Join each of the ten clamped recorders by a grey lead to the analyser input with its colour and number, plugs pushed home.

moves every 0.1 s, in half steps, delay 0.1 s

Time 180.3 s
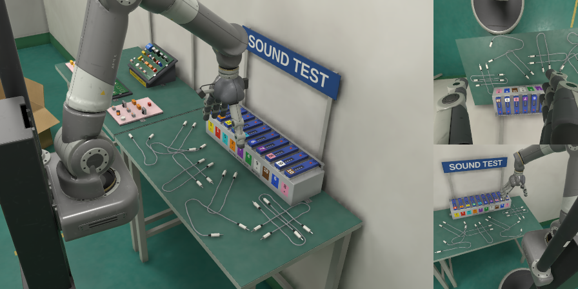C535 R510691549500600500458500591152t500408676i530590678m500590678r470590678e447570494

hold
Ri500503499r500503499
Ri500513494r500513494
Ri500521490r500521490
Ri500528482r500528482
Ri500521485r500521485
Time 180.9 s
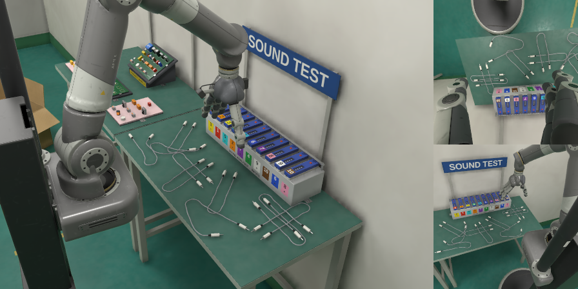C535 R510691549500600500458500591152t500408676i530611668m500590678r470611668e447570494

Ri500512490r500512490
hold
Ri500508494r500508494
Rt500501500i500507494m500499500r500507494
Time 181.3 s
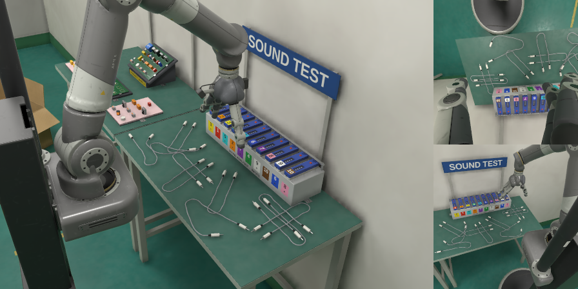C535 R510691549500600500458500591152t500407676i530619662m500590678r470619662e447570494

Rt500509500m500491500
Rt500512500m500488500
Rt500511500m500489500
Rt500509499m500490499
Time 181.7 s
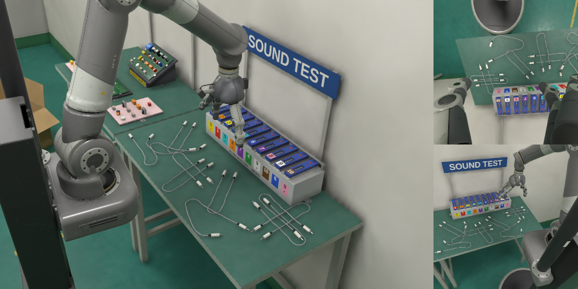C535 R510691549500600500458500591137t500418676i530625657m500579679r470625657e447570494

Rt500508499m500489499
Rt500507500m500489500
Rt500507500m500488500
Rt500507500m500488500
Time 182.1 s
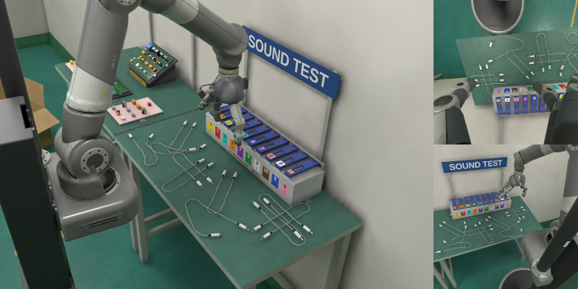C535 R510691549500600500458500591117t500426676i530625657m500566678r470625657e447570494

Rt500507500m500488500
Rt500508500m500488500
Rt500508500m500488500
Rt500509500m500488495
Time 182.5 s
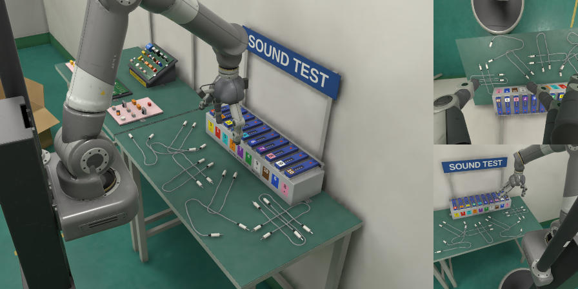C535 R510691549500600500458500591094t500434676i530625657m500552678r470625657e447570494

Rt500509500m500488490
Rt500510499m500487483
Rt500510499m500489486
Rt500510500m500490492
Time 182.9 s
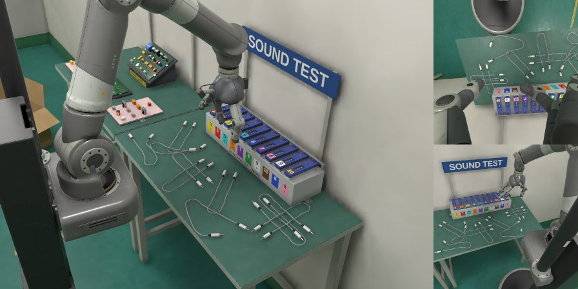C535 R510691549500600500458500591067t500444676i530625657m500535663r470625657e447570494

Rt500511494m500490497
Rt500512489m500488499
Rt500512485m500489499
Rt500513486m500495500
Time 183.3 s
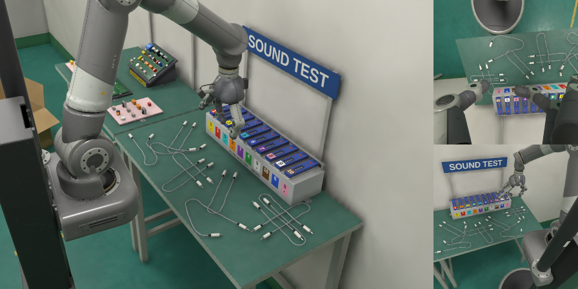C535 R510691549500600500458500591041t500459667i530625657m500522660r470625657e447570494

Rt500510491m500496500
Rt500508496
Rt500506499
Rt500505500
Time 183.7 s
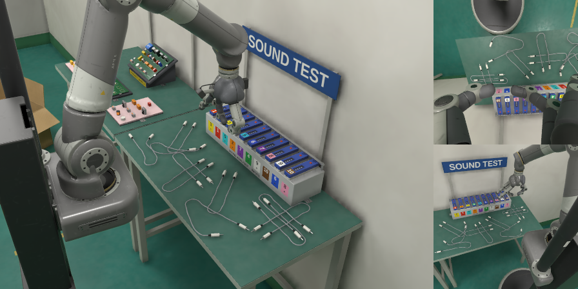C535 R510691549500600500458500591026t500469657i530625657m500519660r470625657e447570494

Rt500508500
Rt500506500
Rt500505500
Rt500504500
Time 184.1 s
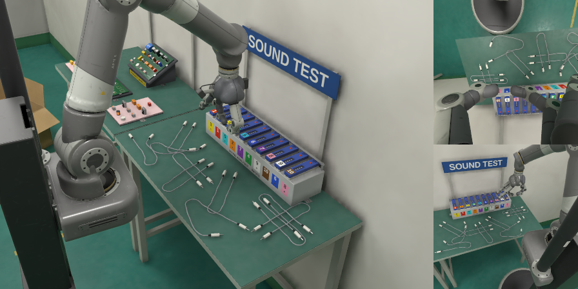C535 R510691549500600500458500591020t500476658i530625657m500519660r470625657e447570494

Rt500500499i500499500m500497499r500499500
Rt500502498i500497503m500493497r500497503
Rt500501500i500500499m500499500r500500499
Rt500503500i500497502m500497499r500497502
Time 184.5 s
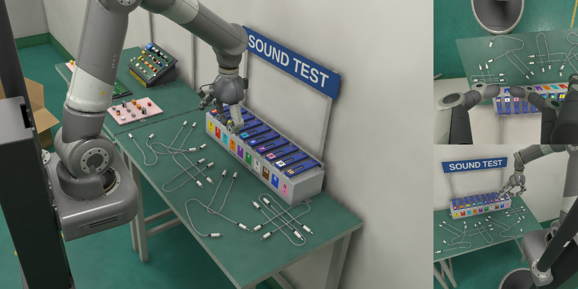C535 R510691549500600500458500591013t500478657i530624658m500514658r470624658e447570494

Rt500501501i500501499m500504502r500501499
Rt500501501i500505496r500505496
Ri500505496r500505496
Ri500504496r500504496 B500500503
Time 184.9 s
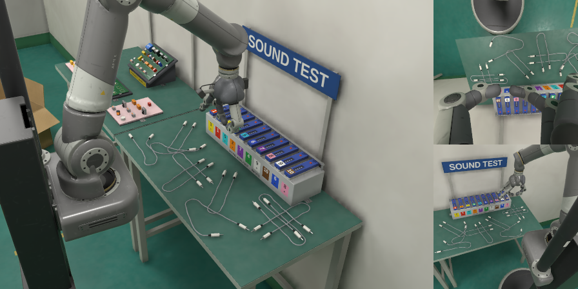C535 R510691549500600500458500591015t500479658i530623658m500518660r470623658e447570494

B500500509
B500500519
B500500529
R499500501 B500500537
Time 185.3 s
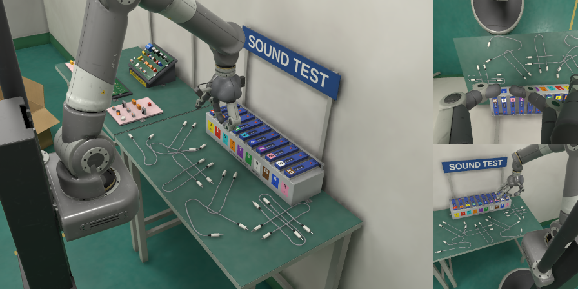C535 R506691555500600500453500588016t500479658i530625657m500518660r470625657e446570496

B500500545
R499500501 B500500553
B500500560
B500500565
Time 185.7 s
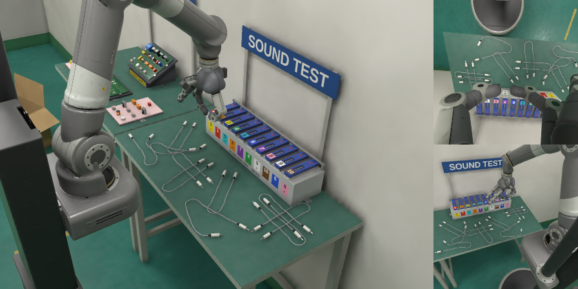C535 R491691569500600500439500580016t500479658i530625657m500518660r470625657e441570502

B500500570
B500500574
B500500577
R497500500 B500500579
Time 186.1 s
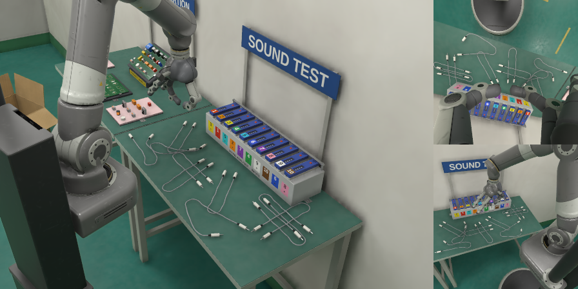C535 R466691585500600500423500564016t500479658i530625657m500518660r470625657e433570508

B500500580
B500500580
B500500578
B500500575
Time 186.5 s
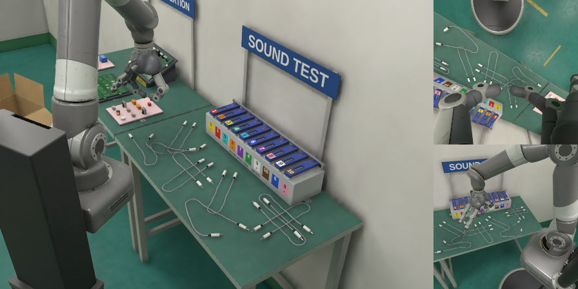C535 R436692596500600500410500543016t500479658i530625657m500518660r470625657e422570513

B500500571
B500500567
R503498500 B500500561
B500500554
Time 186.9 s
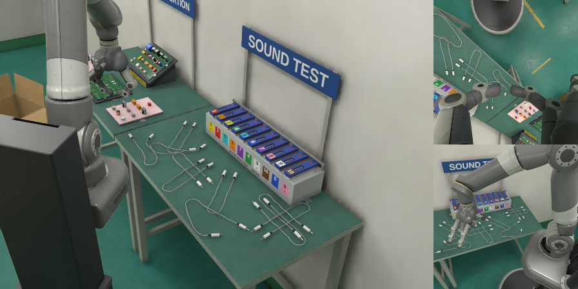C535 R409691599500600500403500524016t500479658i530625657m500518660r470625657e413570515

B500500547
B500500539
B500500531
B500500522
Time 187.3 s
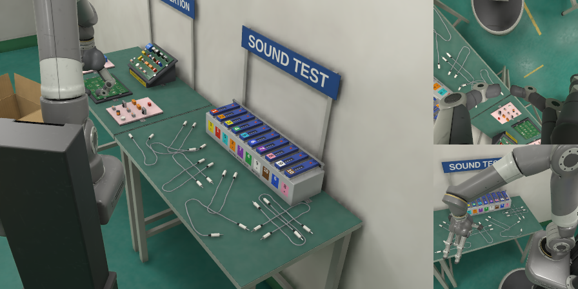C535 R393691598500600500401500511016t500479658i530625657m500518660r470625657e407570515

R503500500 B500500512
B503500503
B513500500
B528500499
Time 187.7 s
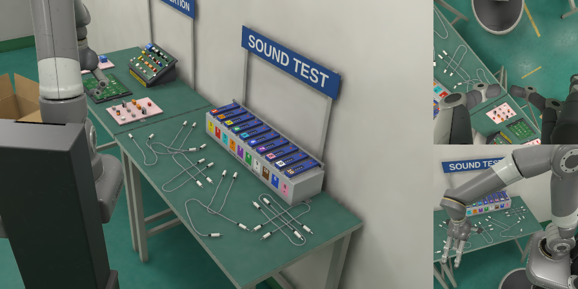C535 R391691599500600500400500509016t500479658i530625657m500518660r470625657e407570517

R501504507 B542500499
R501504507 B550500499
B551500500
B546500500
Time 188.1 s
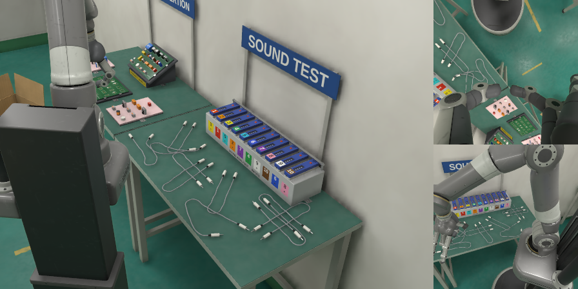C535 R393692621500600500400500509016t500479658i530625657m500518660r470625657e409570538

B535500500
B519500500
hold
hold
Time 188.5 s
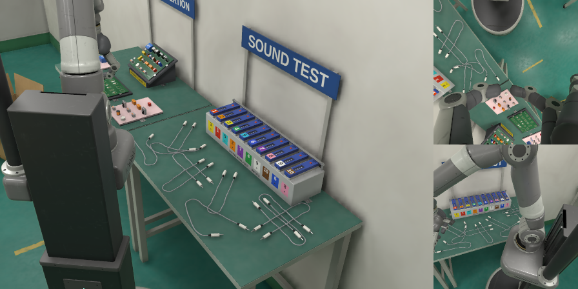C535 R394692631500600499400500509016t500479658i530625657m500518660r470625657e410570548

hold
hold
hold
hold
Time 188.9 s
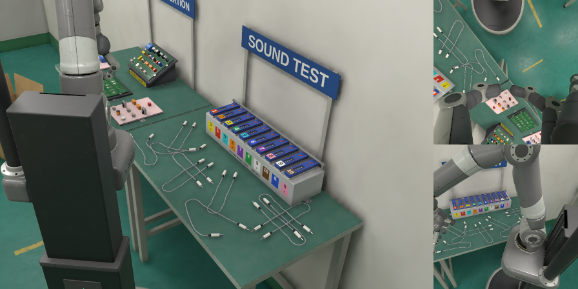C535 R394692630500600500400500509016t500479658i530625657m500518660r470625657e410570548

hold
hold
hold
R517508486500508500500
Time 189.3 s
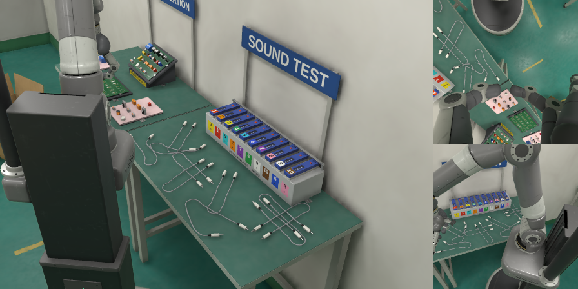C535 R394691630500600500400500509016t500479658i530625657m500518660r470625657e409570547

R536520472500518500500
R558532457501528501500
R576542446500534503500
R586548437500540503500
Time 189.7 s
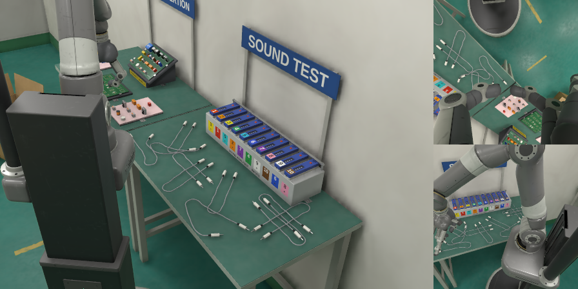C535 R406698621499600500404499529016t500479658i530625657m500518660r470625657e412569543

R589550434501542501500
R590548432500542500500
R589548434500542500500
R589550434500542500500
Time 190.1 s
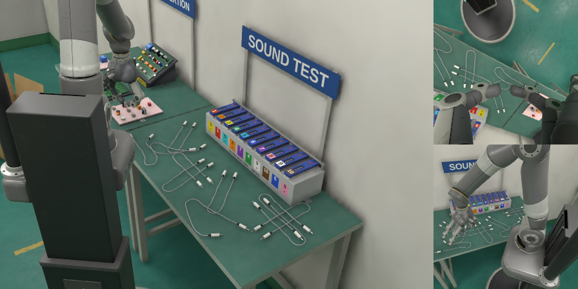C535 R425709606498600501419498558016t500479658i530625657m500518660r470625657e416568539

R590550432500542500500
R590550432501542501500
R589550434500542500500
R589550434500542500500
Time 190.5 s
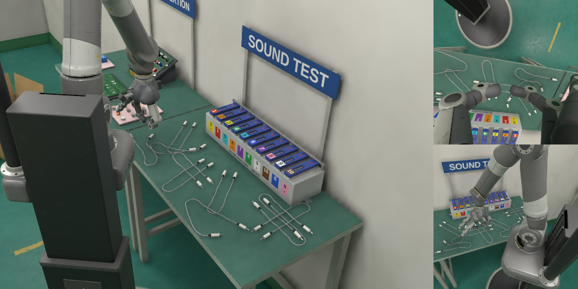C535 R445721591497600503442496582016t500479658i530625657m500518660r470625657e422569542

R589550434500542500500
R592550434500542500500
R589550434500542500500
R583546439501540499500
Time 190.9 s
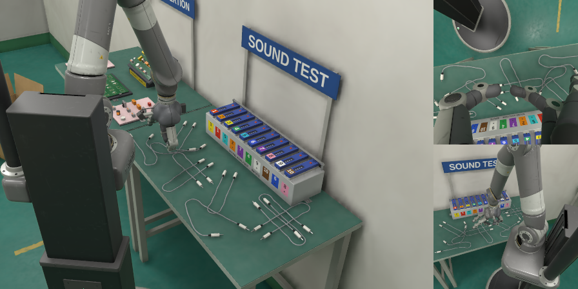C535 R465732576497600504472495596016t500479658i530625657m500518660r470625657e435573548

R577542442502536496500e566524512
R576542443502536496500e572526504
R577544442501538499500e585532492
R583546439501538499500e590536479
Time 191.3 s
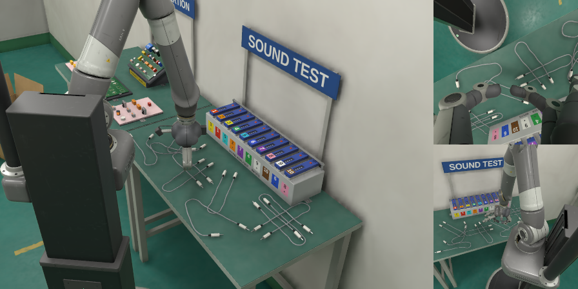C535 R482742563499600506501494600016t500479658i530625657m500518660r470625657e452579548

R587548435501540499500e590540471
R587548435503542497500e588544465
R589548434503542497500e583546461
R589548434501542499500e576548459
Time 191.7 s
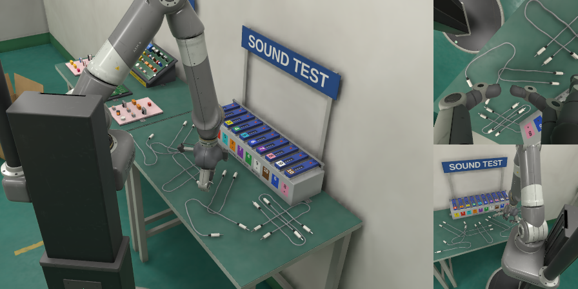C535 R501753548502600507532493594016t500479658i530625657m500518660r470625657e472589541

R587548435501542499500
R580548442500538497500
R565546453500530497500
R545542469500522497500
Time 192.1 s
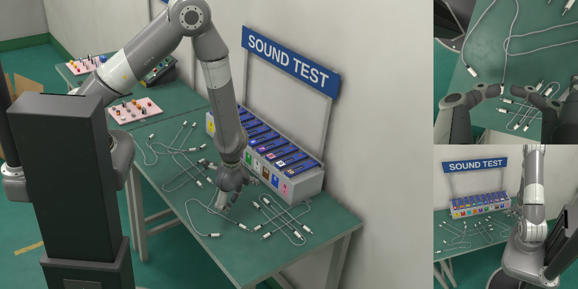C535 R518764535504600507557492581016t500479658i530625657m500518660r470625657e486600534

R523534484500512497500
R507524493
R500510500
hold
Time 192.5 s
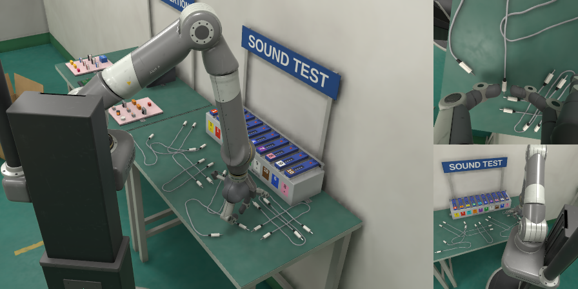C535 R521769532505600507562492578016t500479658i530625657m500518660r470625657e490605530

hold
hold
R500500500
hold
R501508501
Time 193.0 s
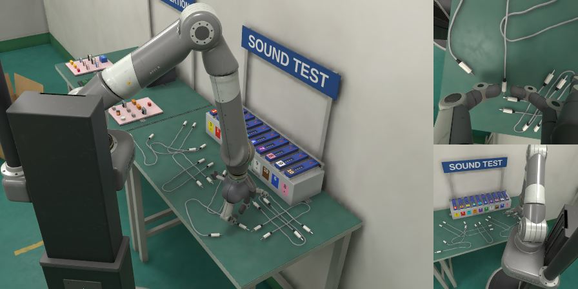C535 R521769532505600507562491578016t500479658i530625657m500518660r470625657e490605530

R500524503
R500538503500502500500
R499542501
R500536503
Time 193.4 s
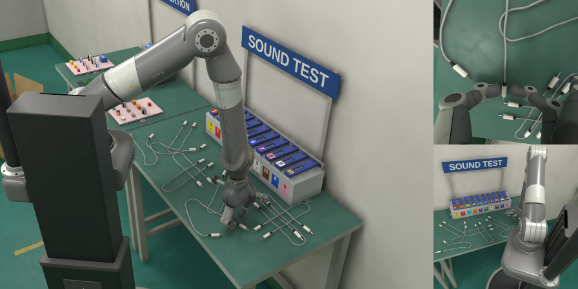C535 R521776533505600507562492578016t500479658i530625657m500518660r470625657e495611528

R501526501
R500516500
hold
R500506500
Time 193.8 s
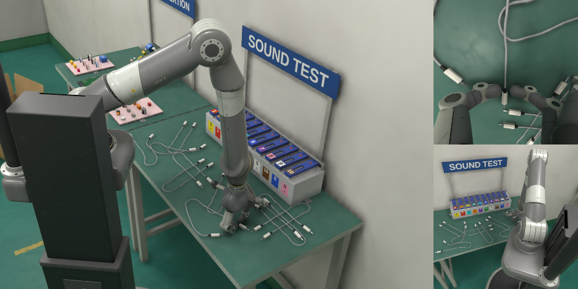C535 R521780533505600506562492578015t500480656i530625657m500518660r470625657e497614527

hold
Rt500499502
R501502501
R501500501t500498503
R503498500t500504501m500495500
hold
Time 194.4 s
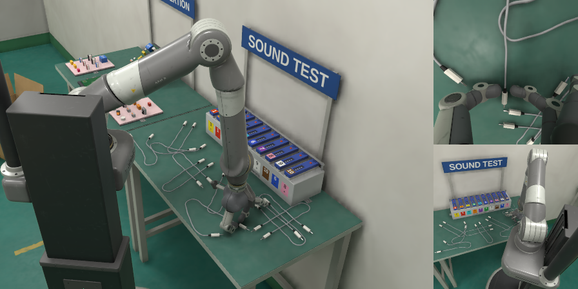C535 R522780533505600506562492578015t500480657i530625657m500518660r470625657e497614527

Rt500505500m500495500
Rt500504500m500495500
Rt500504500m500495500
Rm500495500
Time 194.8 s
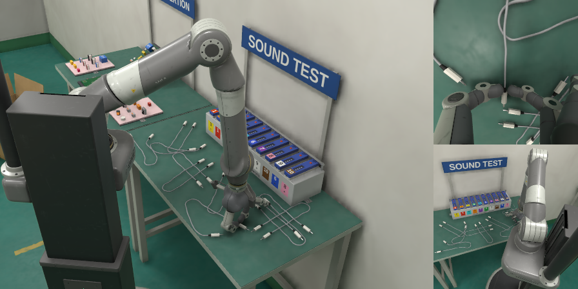C535 R522780533505600507562491578004t500484658i530625657m500512660r470625657e497614526

Rt500504500m500495500
Rt500499500m500499500
Rt500501499i500497503m500497498r500497503
Rt500502498i500493506m500495497r500493506
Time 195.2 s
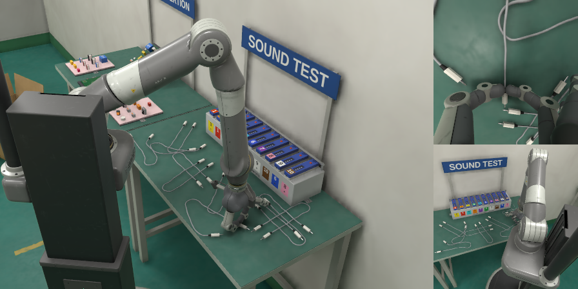C535 R522779533506600507562491578000t500486658i530625657m500509661r470625657e497614526

R500500500t500504498i500493506r500493506
R500494500i500492506r500492506
R499488499i500492506r500492506
R500482500i500492506m500495498r500492506
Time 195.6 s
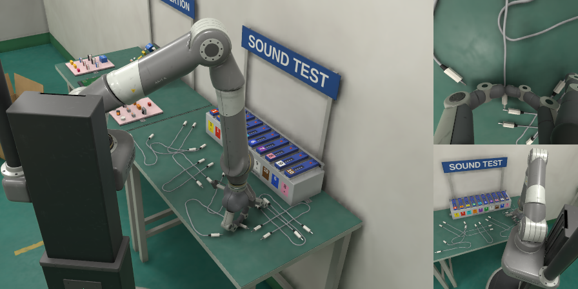C535 R522779533505600507562491578000t500487657i530617663m500508660r470617663e496613527

R500474500i500492505r500492505
R499468501i500492505r500492505
R499468501i500492505r500492505
R500474500i500492504r500492504
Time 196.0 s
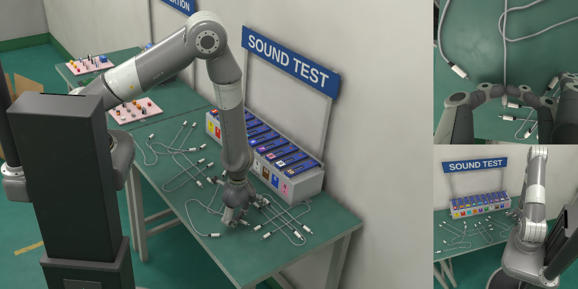C535 R522773533506600507562491578000t500487658i530607670m500508660r470607670e492607529

R500482500
hold
hold
hold
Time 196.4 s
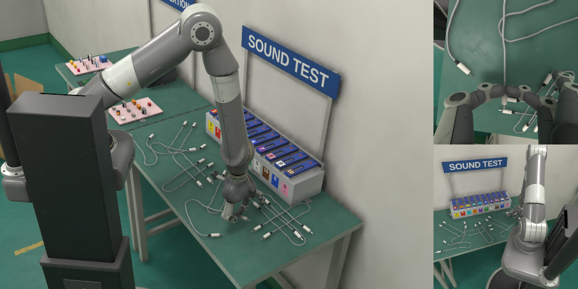C535 R522770533506600507562491578000t500487658i530600673m500508660r470600673e491606530

R507500510500488500500
R513500523499474501500
R520500539497456503500e495512554
R526500552496442501500e494516561
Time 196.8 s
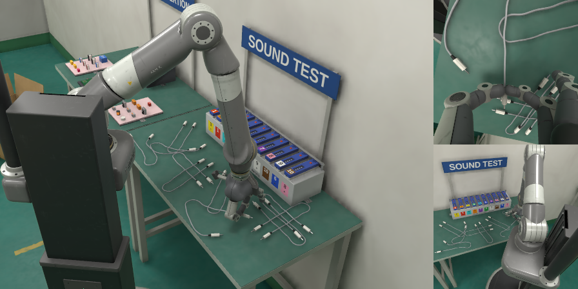C535 R524770538503600507546493589000t500487658i530600673m500508660r470600673e490607536

R530500559494434500500e494518558
R533500562494430500500e495518551
R535500564494428500500e497520544
R533500562496428498500e499520540
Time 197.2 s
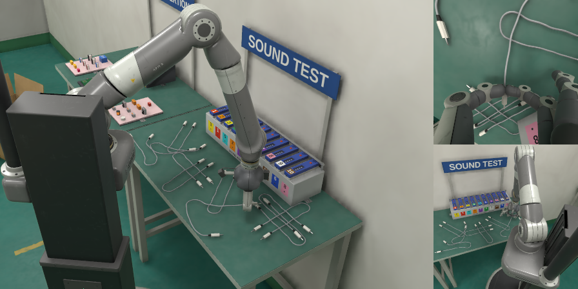C535 R532770551500600503494497600000t500487658i530600673m500508660r470600673e490611547

R533500562496432498500e499520534
R533502559497438497500e500522527
R538504552497454497500e503524521
R540506542499472499500e506526519
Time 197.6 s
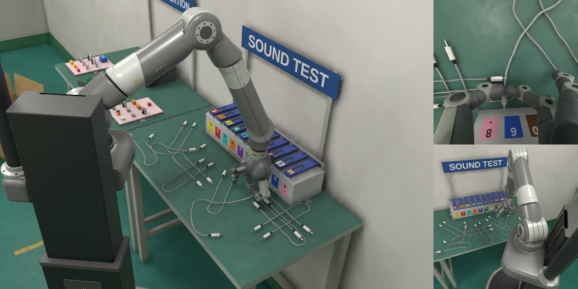C535 R540770564500600501450500587000t500487658i530600673m500508660r470600673e490616554

R533508529500486497500
R522508518
R511504509501500499500
R504500502
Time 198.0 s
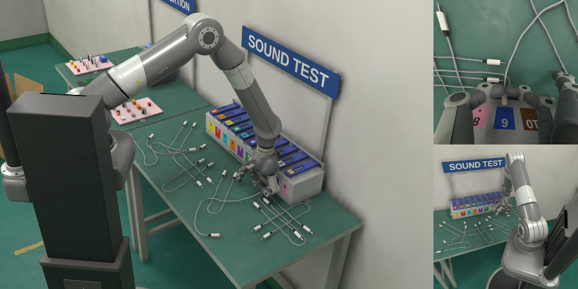C535 R545772569501600501445500583000t500487658i530600673m500508660r470600673e491620556

R501500499500500500500
hold
R499500501
hold
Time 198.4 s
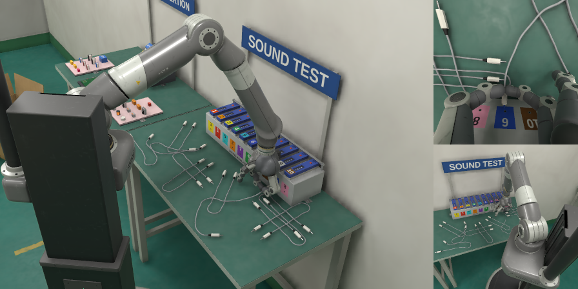C535 R545772568501600500444500583000t500487658i530600673m500508660r470600673e491620556

hold
R501498501
R503498506
R504500507
R504502504
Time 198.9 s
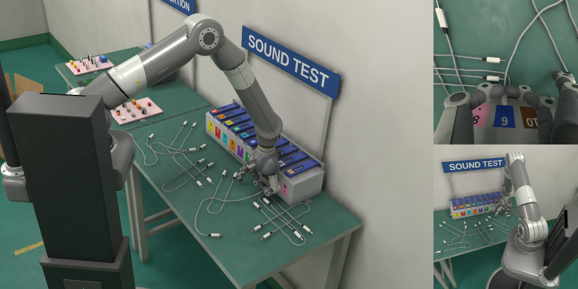C535 R546771569501600501445500583000t500487658i530600673m500508660r470600673e491621557

R506502503
R507502504
R507502504500498500500
R507500502500496500500
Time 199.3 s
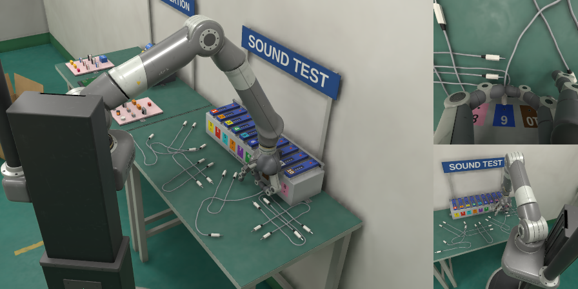C535 R547772570501600500444500583000t500487658i530600673m500508660r470600673e491622557

hold
R501500501
R501500501
hold
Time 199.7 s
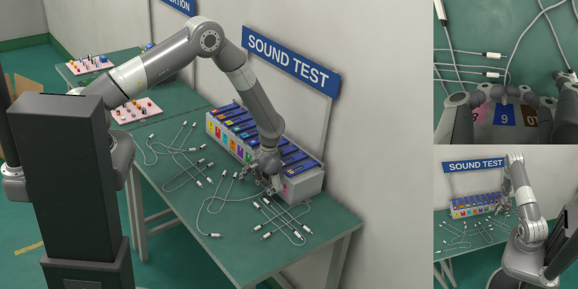C535 R548772570501600501443500582000t500487658i530600673m500508660r470600673e492622557

hold
R503494503501498499500
R503490503503496497500
R504490504503494494500
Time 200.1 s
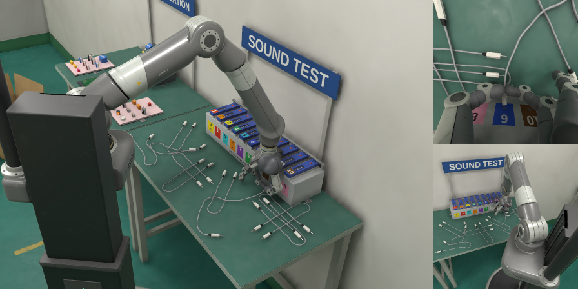C535 R548772570501600501442500582000t500487658i530600673m500508660r470600673e492621556

R504492504503492494500
R505494509504492496500
R508494509504494496500
R510496510503496497500
